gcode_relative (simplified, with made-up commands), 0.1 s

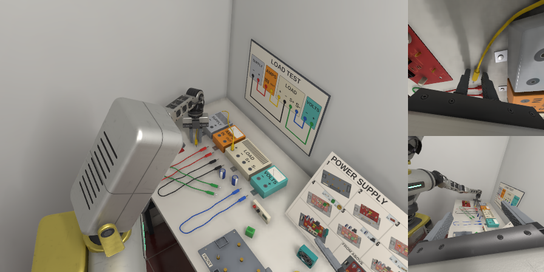R 424 -140 1271, -17 98 -7, 90 18 40, 110. L 349 617 867, -5 -30 -95, 99 -14 0, 26. Base. Camera 173 -401 1961, 14 68 -72, 98 -20 0

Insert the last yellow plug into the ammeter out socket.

T2 G91 G1 X-0.5 Y0.0 Z-0.1
